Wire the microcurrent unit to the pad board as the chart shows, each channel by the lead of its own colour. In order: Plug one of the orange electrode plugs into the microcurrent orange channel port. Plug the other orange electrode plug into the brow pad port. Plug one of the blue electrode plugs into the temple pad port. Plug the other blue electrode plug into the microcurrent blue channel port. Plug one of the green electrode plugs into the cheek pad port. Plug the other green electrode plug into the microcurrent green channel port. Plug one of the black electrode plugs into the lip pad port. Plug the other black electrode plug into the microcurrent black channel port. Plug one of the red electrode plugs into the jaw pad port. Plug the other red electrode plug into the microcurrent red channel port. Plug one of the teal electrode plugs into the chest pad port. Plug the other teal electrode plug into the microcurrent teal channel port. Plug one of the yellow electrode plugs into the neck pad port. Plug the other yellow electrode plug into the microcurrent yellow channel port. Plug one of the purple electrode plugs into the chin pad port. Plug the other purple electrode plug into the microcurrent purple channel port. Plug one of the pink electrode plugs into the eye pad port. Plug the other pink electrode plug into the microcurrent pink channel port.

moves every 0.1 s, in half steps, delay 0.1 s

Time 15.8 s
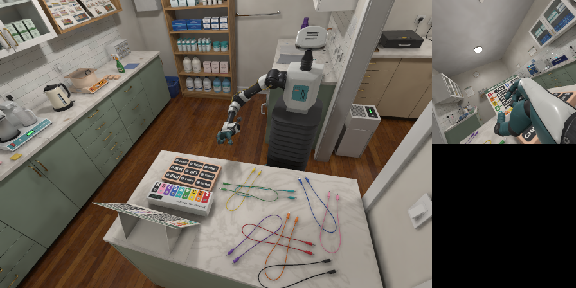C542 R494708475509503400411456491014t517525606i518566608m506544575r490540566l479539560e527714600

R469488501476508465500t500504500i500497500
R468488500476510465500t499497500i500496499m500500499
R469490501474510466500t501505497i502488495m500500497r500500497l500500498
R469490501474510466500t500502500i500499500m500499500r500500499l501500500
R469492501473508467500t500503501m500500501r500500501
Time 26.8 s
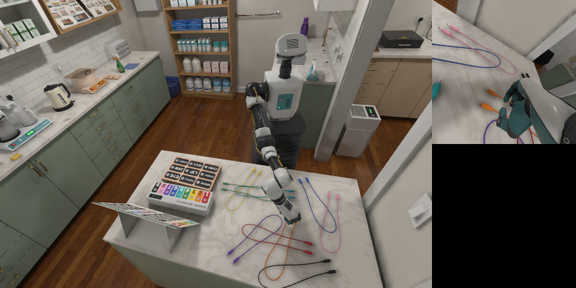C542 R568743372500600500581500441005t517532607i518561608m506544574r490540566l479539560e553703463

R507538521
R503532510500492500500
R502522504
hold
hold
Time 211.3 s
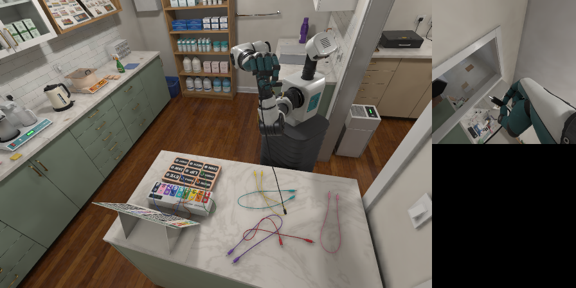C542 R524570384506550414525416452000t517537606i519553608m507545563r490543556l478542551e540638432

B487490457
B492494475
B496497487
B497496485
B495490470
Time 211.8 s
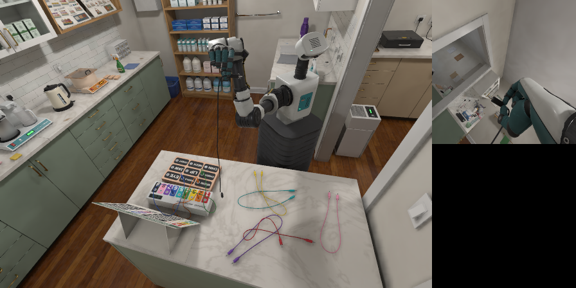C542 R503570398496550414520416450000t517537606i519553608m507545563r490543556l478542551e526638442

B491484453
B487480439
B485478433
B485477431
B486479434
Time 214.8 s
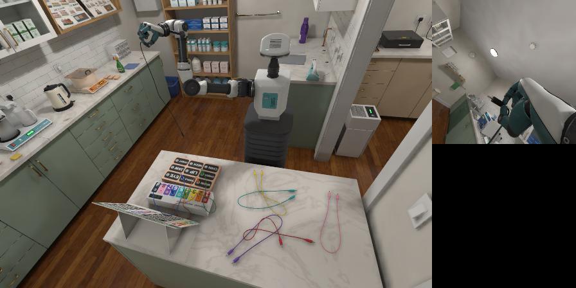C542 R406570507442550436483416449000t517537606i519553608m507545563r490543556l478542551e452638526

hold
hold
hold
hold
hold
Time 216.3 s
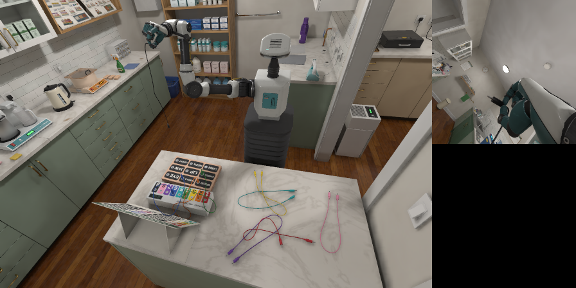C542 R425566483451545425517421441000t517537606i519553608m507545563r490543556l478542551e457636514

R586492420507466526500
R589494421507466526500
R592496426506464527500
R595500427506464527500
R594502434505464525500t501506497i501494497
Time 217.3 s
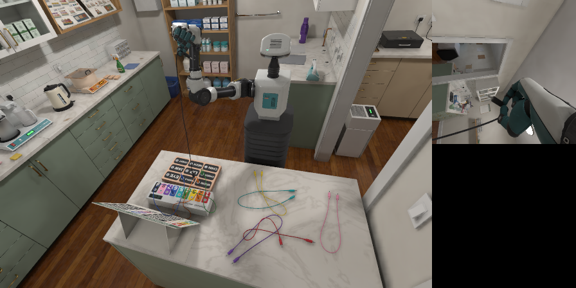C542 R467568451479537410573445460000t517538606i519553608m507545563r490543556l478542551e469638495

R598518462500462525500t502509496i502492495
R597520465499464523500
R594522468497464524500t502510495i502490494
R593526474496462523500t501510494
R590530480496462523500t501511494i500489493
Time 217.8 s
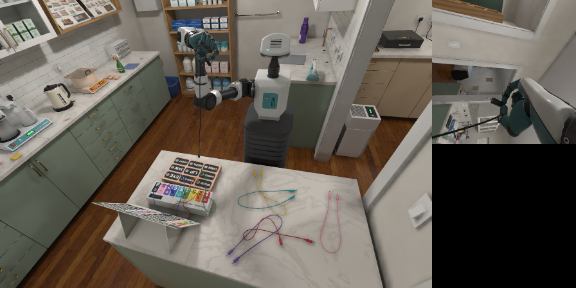C542 R492574441502534406592463488000t517538606i520553608m507545563r490543556l478542551e476642487

R586534482495462521500t502512494
R583538484495462521500t502512493i502488492
R579544486495462519500
R569552489495462519500t502511494i502489493
R554564491495462519500t502510495i502490494
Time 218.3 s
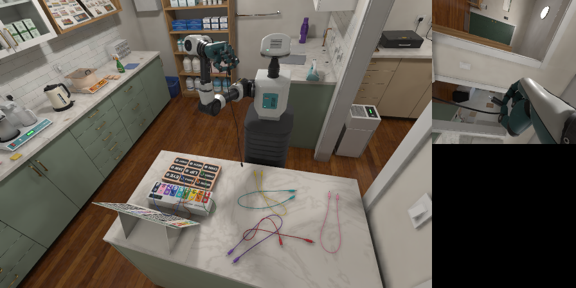C542 R510583438523532408596478516000t517539606i519553608m507545563r490543556l478542551e481649482

R524580489496466518500t502511494i502489493
R499590489497474515500t503512493i503488492
R489564492499486510500
R495528498t502512493
hold
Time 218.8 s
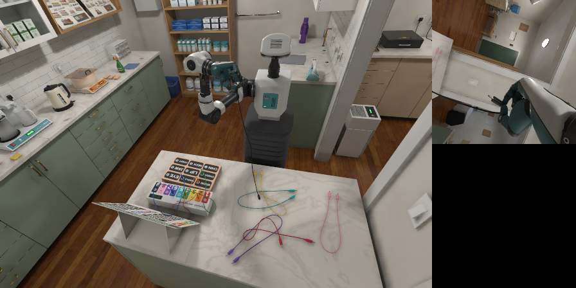C542 R513600435538533413593490537000t517539606i519553608m507545563r490543556l478542551e478660484

Rt502509496i502491495
Rt501505498i501494497
hold
Rt501506497
R499498503
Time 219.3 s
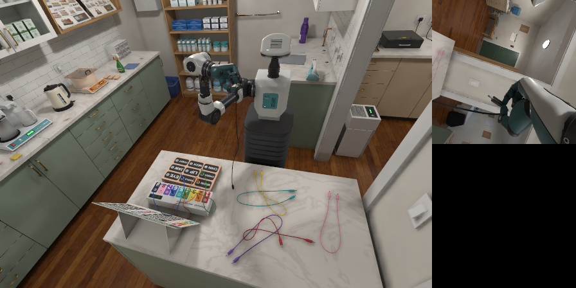C542 R514600435538533414593490537000t517538606i519553609m507545563r490543556l478542551e478660483

hold
hold
hold
hold
hold
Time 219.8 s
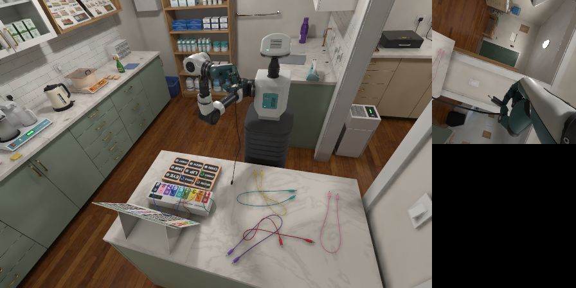C542 R513601436538533413593490536000t517538606i519553609m507545563r490543556l478542551e478660484

R472528499502502504500
R440558494505506504500
R412580494507512508500
R409578496508514507500
R412576498509516509500
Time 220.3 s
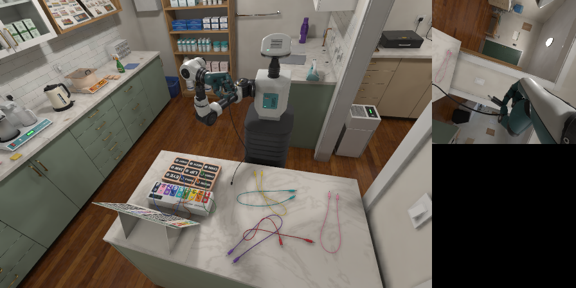C542 R501612434532537413595492532000t517538606i519553609m507545563r490543556l478542551e469668492

R416578496511514508500
R420580496509512509500
R420584496511510508500
R421586498509508509500
R422590500511506508500
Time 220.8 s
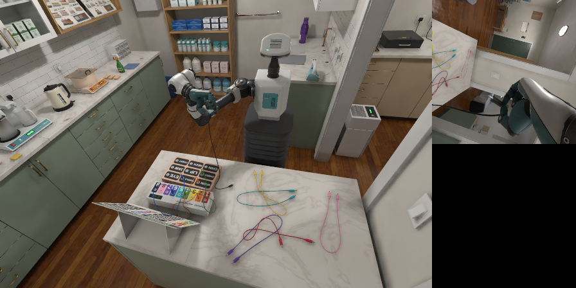C542 R480632433521545413598495521000t517538606i519553609m507545563r490543556l478542551e460676506

R427592499509504509500
R429594500508504507500
R433594503508502507500
R435598506508502507500
R439600509507500505500
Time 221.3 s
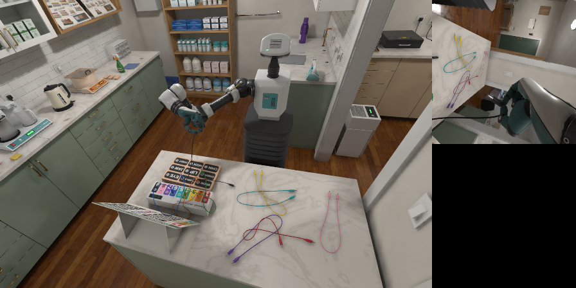C542 R462655433516552416598499518000t517538606i519553609m507545563r490543556l478542551e456683516

R441604510507500505500
R446602514508498502500i501493496
R450606516508496502500
R452608520506496503500
R455610522506496503500
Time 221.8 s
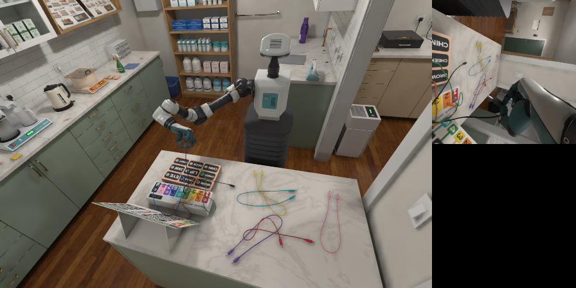C542 R448681435516557420598501520000t517538606i519553609m507545563r490543556l478542551e455689524

R461608528505496502500
R466610530505496502500
R469610535504496500500
R475608537504494500500
R483588535
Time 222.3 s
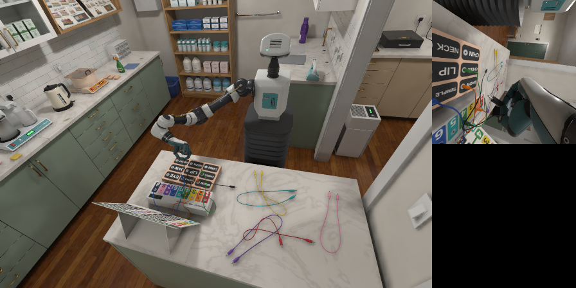C542 R438708442519560423597500524000t517538606i519553609m507545563r490543556l478542551e456694529

R489566526503496501500t501507497
R496538518
R500520512t501506497
R503506505
hold
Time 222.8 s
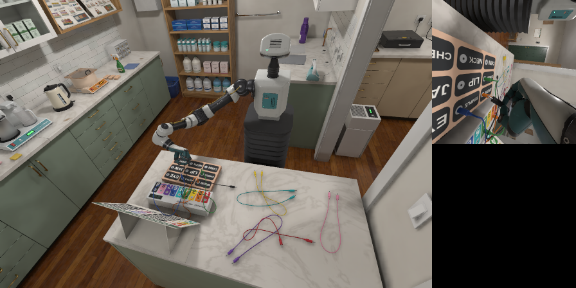C542 R435721447521562424597500526000t517538606i519553609m507545563r490543556l478542551e457696531

hold
hold
hold
hold
hold
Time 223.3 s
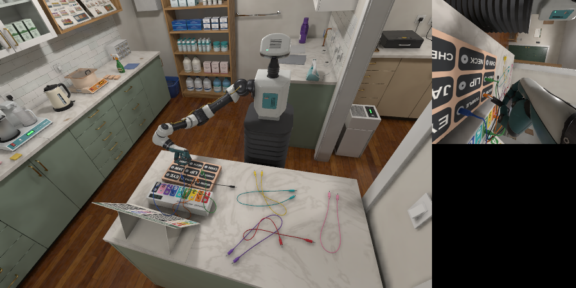C542 R435722447521562424597500526000t517538606i519553609m507545563r490543556l478542551e457696531

R505494502
hold
hold
hold
hold
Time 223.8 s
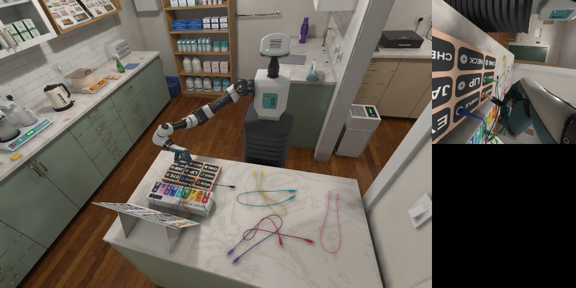C542 R436721447521562424597500526000t517538606i519553609m507545563r490543556l478542551e457696531

R501510511
R501526518
R502544520
R502550515
R502544508
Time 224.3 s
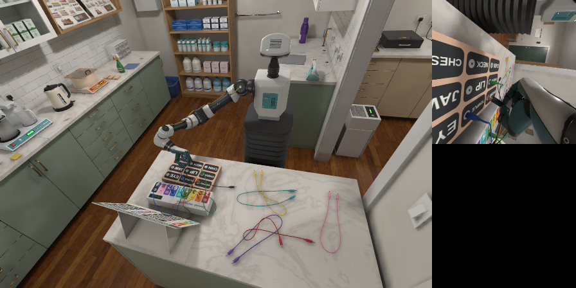C542 R435730450521562424597500526000t517538606i519553609m507545563r490543556l478542551e457698534

R502528504
hold
hold
R504496503
hold
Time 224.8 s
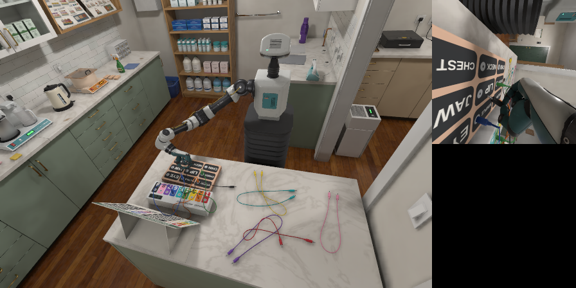C542 R435733450521562424596500526000t517538606i519553609m507545563r490543556l478542551e458700533

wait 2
R503502501497500499500
R501508502
R502512504497500499500
R502510504
R504510500
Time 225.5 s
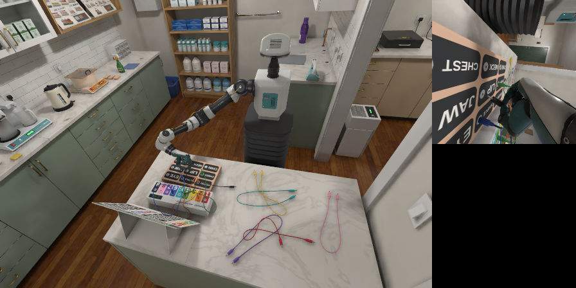C542 R435735450521560423596500526000t517538606i519553609m507545563r490543556l478542551e458700533

R507508496
R509508495498500501500
R510506497
R508506498
R506502499
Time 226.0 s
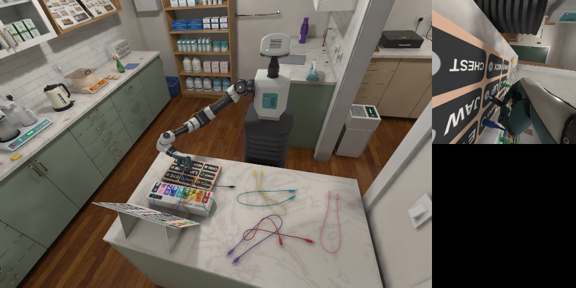C542 R436738449521560423596500526000t517538606i519553609m507545563r490543556l478542551e459702532

hold
R504498503
hold
hold
hold
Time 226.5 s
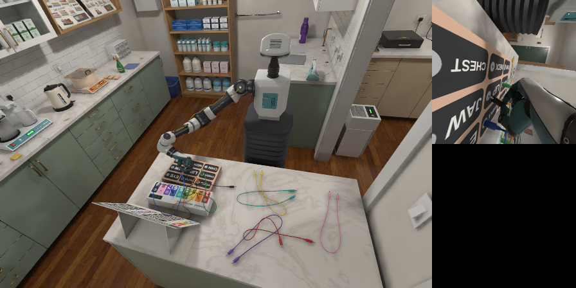C542 R436739449521560423597500526000t517538606i519553609m507545563r490543556l478542551e460702532

R504498500
R505498497
R505500497
hold
hold
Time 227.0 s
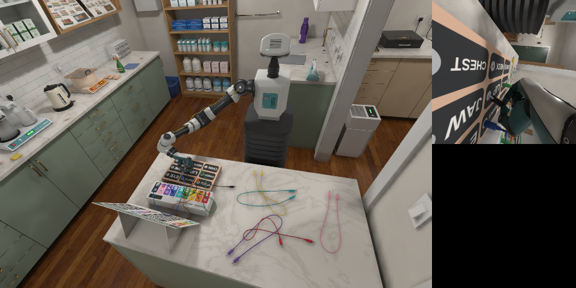C542 R436739448521560423596500526000t517538606i519553609m507545563r490543556l478542551e460702531

R504498503
hold
Rt502507496i502492495
hold
Rt502508496
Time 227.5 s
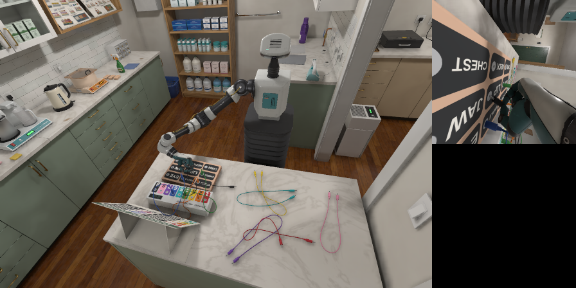C542 R436739448521560423596500526000t517538606i520553609m507545563r490543556l478542551e460702531

hold
hold
Ri500491495
Rt501509495i500491494
R502498504
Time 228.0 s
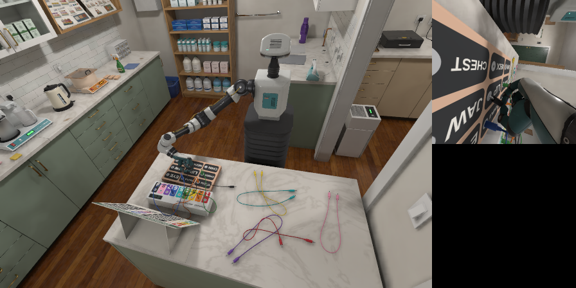C542 R437739448521560423597500526000t518538606i523553609m507545563r490543556l478542551e460702531

R499500507t501511494i498490493
R500494512497500499500t502512493i500488492
R498490517495500498500t503513493
R496490523492500498500i502487491
R493492524489500497500
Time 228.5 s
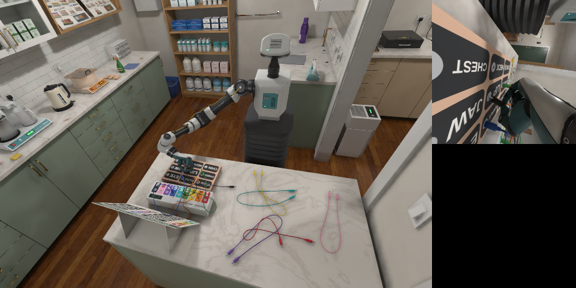C542 R436738449521558421597500526000t516539606i519553609m507545563r490543556l478542551e459701534

R492496527489500497500
R490498528489500497500
R491502530489500497500
R490504531489500497500
R493504524
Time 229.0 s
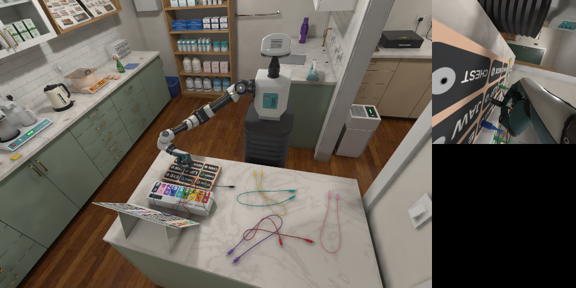C542 R434736454523549416596500526000t516538607i519553609m507545563r490543556l478542551e457700540

R495504516497500499500
R499500507
hold
hold
Rt503516490i504484489
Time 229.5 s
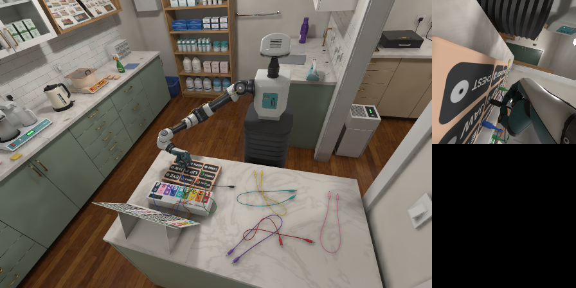C542 R433736456523547415596500526000t517538607i519554609m507545563r490543556l478542551e456699541

R504506503t503518488i504483487
R503512501i504482487
R503516501
R503518501
hold
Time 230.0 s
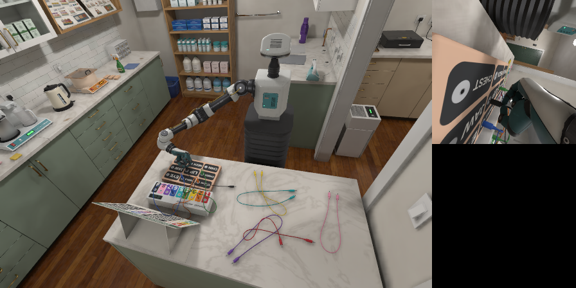C542 R433737456523547415596500526000t517538607i519554609m507545563r490543556l478542551e457700540

R501512502
hold
R502512504
hold
hold
hold
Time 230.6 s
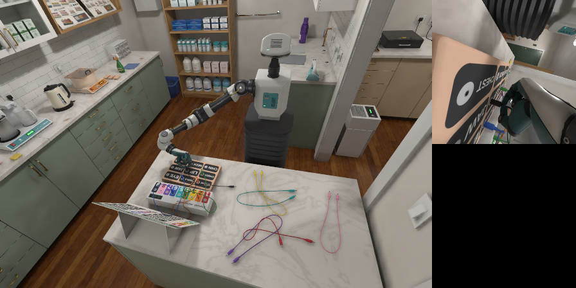C542 R433738456523546415596500526000t517538607i519554609m507545563r490543556l478542551e457700540

R503502501t503516489i504484488m500500501r500499500
R501504502t502508494i502493493m500498503r500500503l501498502
Rt501498498i500504497m500498506r500496506l500499504
R502502504t501494500i499508499m500499510r500498509l500499505
R505498504t500493501i499508500l500499504
R505496504t501494501i499507501l500500502
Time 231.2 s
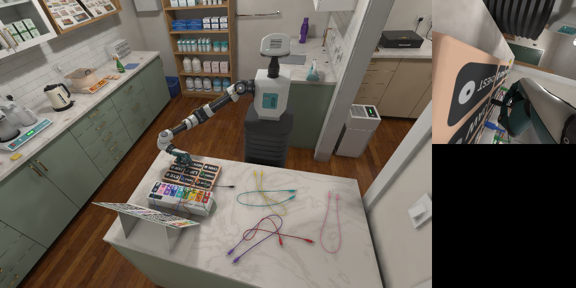C542 R433739456523547415596500526003t517534606i518561607m507543572r490540565l478540556e457700540

Rt500498500i500502500l501500502
Ri500499500
Rt500501500
Rl500500501
hold
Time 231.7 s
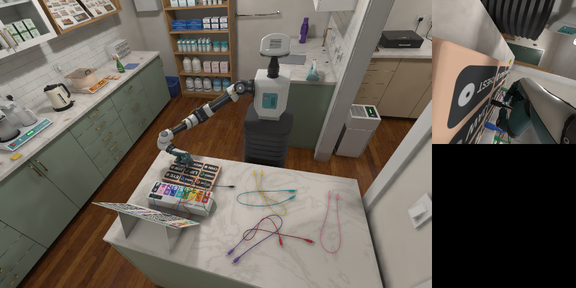C542 R433738456523547415596500526005t518532606i518562608m507543574r490541566l478540559e457700541

R502488508
R500476521
R493456538l501499501
R489440554
R491430550504502495500
R498434526514504488500
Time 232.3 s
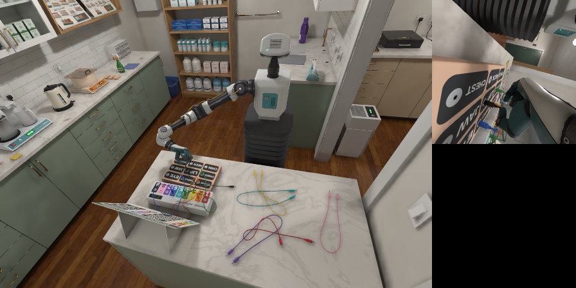C542 R431730464523548415597500526005t518533606i518562608m507543574r490541566l479539560e452692552

R503442494521508484500
R505450463525514486500
R504462454522516495500
R502472458515516498500
R502484474507512501500
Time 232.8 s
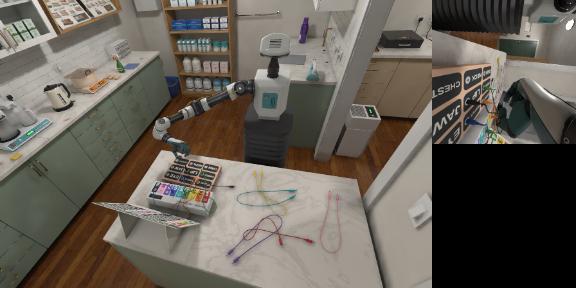C542 R431719460520559422598488516005t518533606i518562608m507543574r490541566l479539560e452691547

hold
hold
hold
R503496501
B500500501
